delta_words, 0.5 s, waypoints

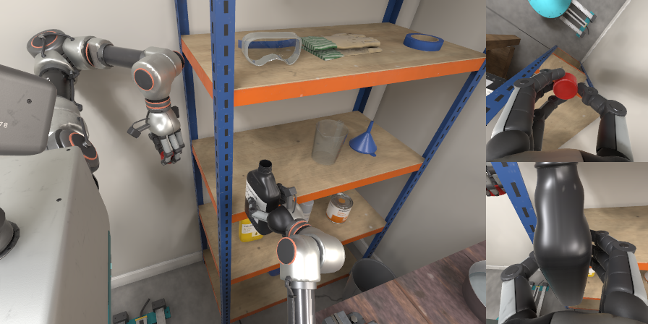R 77 550 512, -44 23 87, 89 0 45, 49, tips 0 -35 144, 23 32 146, 0 32 146, -23 32 146. L -198 483 606, 0 100 -1, -76 1 64, 32, tips 0 23 143, 23 -12 146, 0 -27 146, -23 -3 146. Camera 680, 2 64 77, 100 -4 0

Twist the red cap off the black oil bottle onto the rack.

R right 8 up 3 away 124 cw 7 close 15t500536487i500479494m500479494r500478494 L right 4 down 96 away 78 tipaway 1 ccw 15 close 15t500467484i500518492m500524491r500509496
